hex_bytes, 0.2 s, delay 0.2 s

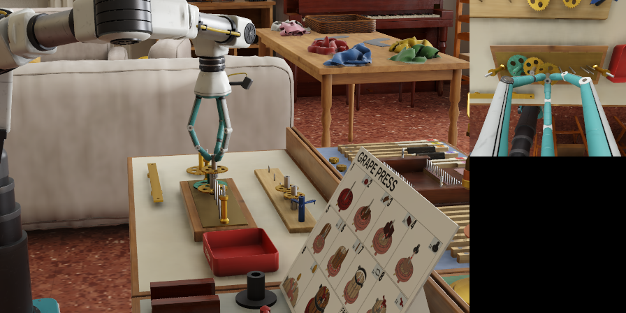R -56 475 1774, 0 100 0, -36 0 -93, 10, tips 0 -11 199, 9 6 199, -10 6 199. Camera 616, 0 26 97, 100 2 0

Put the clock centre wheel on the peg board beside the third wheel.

88F70F7AF800800800FFF800800800800800800800800800
